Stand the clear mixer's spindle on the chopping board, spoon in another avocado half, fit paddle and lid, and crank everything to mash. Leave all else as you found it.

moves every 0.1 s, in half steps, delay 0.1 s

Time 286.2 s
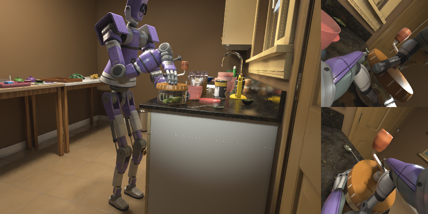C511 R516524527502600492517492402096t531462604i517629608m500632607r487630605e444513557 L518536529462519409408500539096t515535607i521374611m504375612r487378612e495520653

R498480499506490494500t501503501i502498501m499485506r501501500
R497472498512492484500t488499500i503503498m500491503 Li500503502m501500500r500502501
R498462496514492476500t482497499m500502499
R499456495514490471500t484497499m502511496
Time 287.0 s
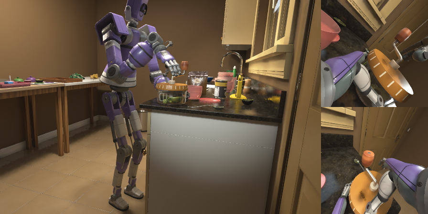C511 R517510526528596507531498405096t515464606i521629607m502628609r488631605e439513555 L517536529463519409408500538096t515536607i521374611m505375612r487379612e493520653

R510462478514486471500e491498492
R510464478514488471500e495500497
R511464481515488470500e500502500
R511462481514488469500
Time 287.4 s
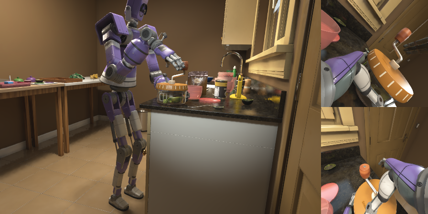C511 R520501522548585522540501409096t515464606i521630607m504630608r488631605e437513554 L517536529463519409408500538096t515536607i521374611m505375612r487379612e493520653

R512462479514488469500
R512464479514488471500 Lm499501500
R510470483512490475500
R508478486509492480500
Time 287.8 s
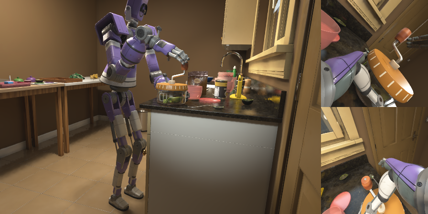C511 R523492518562570535549501413096t515464606i521630607m504630608r488631605e438512554 L517536529463519409408500538096t515536607i521374611m504375612r487379612e493520653

R503486490505496487500
hold
R500502500
hold
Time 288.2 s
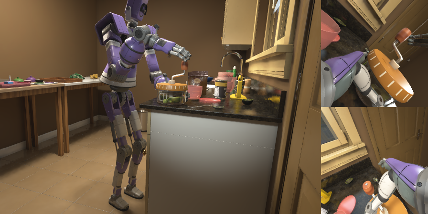C511 R524489517566564539551500414096t515464606i521630607m504630608r488631605e439512554 L517536529463519409408500538096t515536607i521374611m504375612r487379612e493520653

hold
hold
R498502499 Lt500497502i500502501
R498504499
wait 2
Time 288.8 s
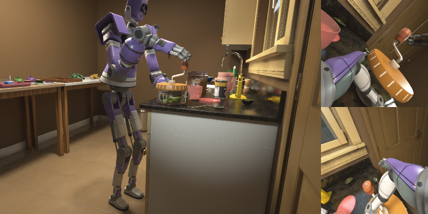C511 R524489517566564539551500414096t515464606i521630607m504630608r488631605e439512554 L517536529463519409408500538096t515535607i521374611m504375612r487379612e493520653

hold
Rt500500501i501499501
Rt500505505i501494506m501497503r499492505
Rt503512510i502486512m501489509r499454510
Rt500518513i502480514m502484513r501419488
Rt501519512i502482511m502481513r502423465
